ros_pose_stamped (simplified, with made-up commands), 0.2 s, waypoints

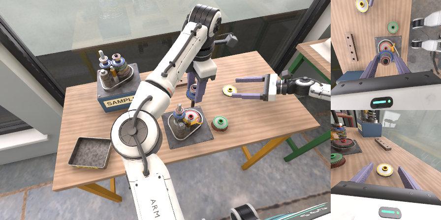R 647 -224 38, 57 73 -38, 79 -62 0, 93. L 554 49 209, 0 -1 -100, -100 -4 0, 56. Base. Camera 198 235 684, 55 -12 -83, -27 -96 -5
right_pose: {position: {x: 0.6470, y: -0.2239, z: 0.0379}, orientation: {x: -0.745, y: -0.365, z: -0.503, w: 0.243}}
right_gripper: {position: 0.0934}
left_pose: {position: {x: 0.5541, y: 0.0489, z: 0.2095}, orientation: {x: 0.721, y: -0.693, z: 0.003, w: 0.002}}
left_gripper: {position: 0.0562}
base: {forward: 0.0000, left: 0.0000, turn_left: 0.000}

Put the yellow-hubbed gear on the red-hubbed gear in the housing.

right_pose: {position: {x: 0.6541, y: -0.2116, z: 0.0248}, orientation: {x: -0.745, y: -0.362, z: -0.503, w: 0.246}}
left_pose: {position: {x: 0.5539, y: 0.0489, z: 0.2108}, orientation: {x: 0.721, y: -0.693, z: 0.004, w: 0.001}}
left_gripper: {position: 0.0464}
